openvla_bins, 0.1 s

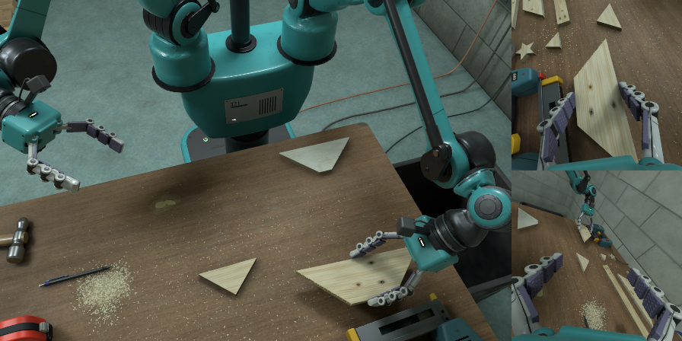R -263 -6 691, 86 50 2, -29 54 -79, 116. L 212 200 766, -63 55 55, -22 -80 56, 82. Camera 803, 0 -57 -82

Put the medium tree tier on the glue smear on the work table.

128 128 128 128 128 128 255 125 127 128 128 128 128 158
